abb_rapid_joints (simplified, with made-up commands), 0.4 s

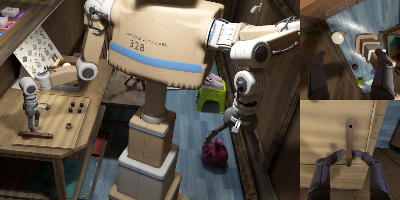R joints 3 6 49 79 -19 -84 -51, 245 -516 73, 1 0 -100, 94 34 0, 23, tips 0 -20 146, 0 19 146. L joints 129 45 -125 92 -84 26 -140, 400 394 467, 0 0 -100, 0 -100 0, 126, tips 0 75 146, 0 -74 147. Torso joints 734. Base. Camera 1153 402 1113, -77 -29 -57, -40 92 7
T_ROB_R: MoveAbsJ [3.0,5.9,48.9,78.5,-18.6,-84.2,-50.7], v10, fine, tool0;
T_ROB_R: g_MoveTo 22.7;
T_ROB_R: Set_thumb [0.0,-20.0,146.3];
T_ROB_R: Set_index [0.0,19.3,146.1];
T_ROB_L: MoveAbsJ [129.0,45.0,-125.1,92.1,-83.7,26.2,-139.9], v10, fine, tool0;
T_ROB_L: g_MoveTo 126.1;
T_ROB_L: Set_thumb [0.0,74.6,146.0];
T_ROB_L: Set_index [0.0,-74.0,146.6];
Set_torso [733.5];
Set_base [0.0,0.0,0.0];

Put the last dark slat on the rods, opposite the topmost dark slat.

T_ROB_R: MoveAbsJ [3.0,7.8,46.4,71.4,-17.1,-78.3,-49.9], v80, fine, tool0;
T_ROB_R: g_MoveTo 22.9;
T_ROB_R: Set_index [0.0,19.4,146.1];
Set_base [0.1,0.0,0.0];
